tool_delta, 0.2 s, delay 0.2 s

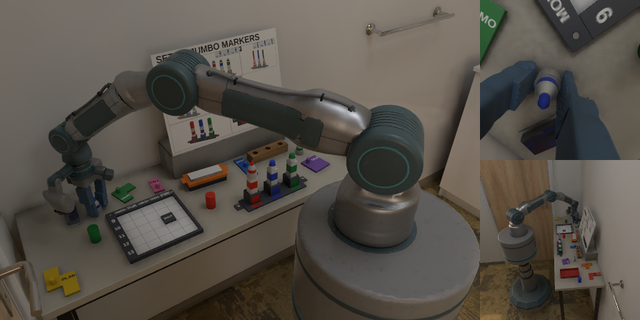R -427 772 875, 1 100 0, -35 0 -94, 27. Base. Camera 784, -1 57 82, 100 2 0

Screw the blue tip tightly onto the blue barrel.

R500501490500500500494 B500500500
